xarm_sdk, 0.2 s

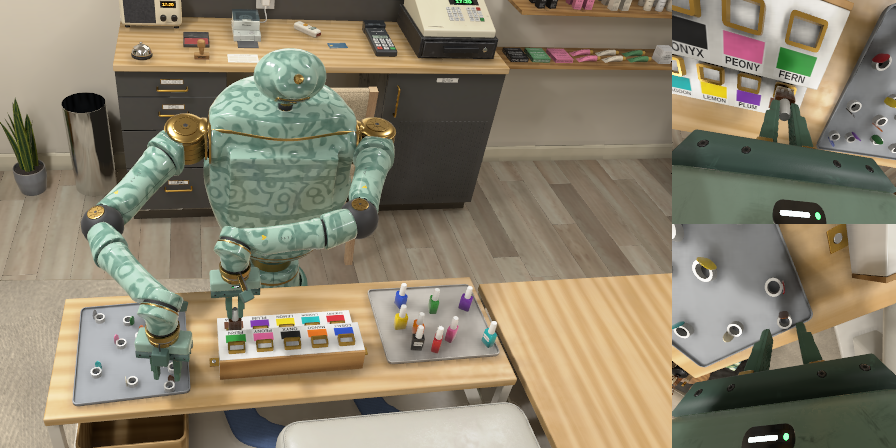R 580 -270 57, 1 0 -100, 18 98 1, 34. L 438 -118 91, 0 0 -100, 4 -100 0, 14. Base. Camera 1553 -163 1268, -76 18 -62, 15 98 9
right.set_servo_cartesian([580.0, -270.0, 56.6, 179.6, 0.5, 169.6])
right.set_gripper_position(261)
left.set_servo_cartesian([437.7, -117.6, 91.3, 180.0, -0.1, 2.1])
left.set_gripper_position(108)
base.move(0.0, 0.0, 0.0)

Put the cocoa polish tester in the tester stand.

right.set_servo_cartesian([580.1, -269.1, 52.7, 179.8, 0.5, 169.1])
left.set_servo_cartesian([436.7, -118.6, 92.1, 180.0, -0.1, 2.1])
left.set_gripper_position(0)
base.move(0.0, 0.1, 0.0)
